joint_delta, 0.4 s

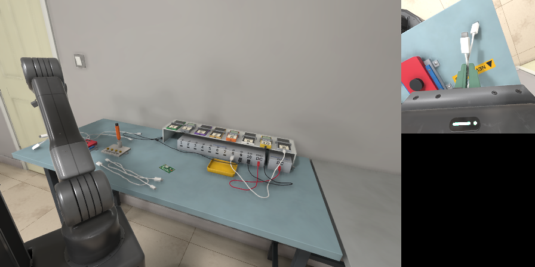R joints -95 55 43 14 84 -101, 16 663 72, -24 -5 -97, -23 97 0, 3. Torso joints 339. Base. Camera 44 -508 505, 57 72 -40, 80 -60 5

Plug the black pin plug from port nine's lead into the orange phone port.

R508529507499475462497 B500500500
